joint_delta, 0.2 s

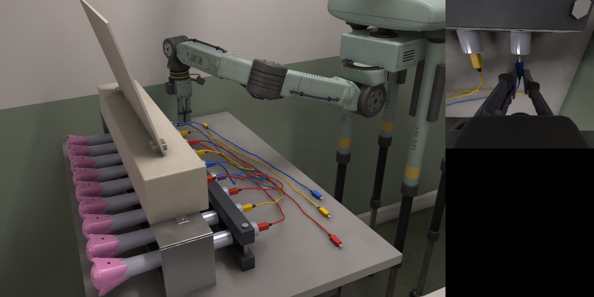R joints 1 108 89 81 -108 -94 -73, 642 -395 65, 0 0 -100, -17 -99 0, 12. Torso joints 592. Base. Camera 1235 771 600, -48 -75 -45, -83 56 -4

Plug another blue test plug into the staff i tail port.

R504498502487503498507488 B500500500
